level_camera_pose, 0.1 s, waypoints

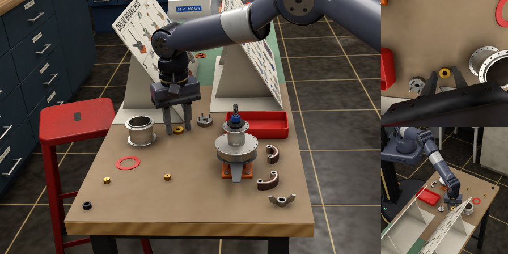R -71 560 1018, -1 100 1, -94 0 -34, 39. Camera 573, -3 48 88, 100 7 0
R482640505499600501406500466039

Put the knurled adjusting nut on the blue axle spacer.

R482640505499600501406500466000
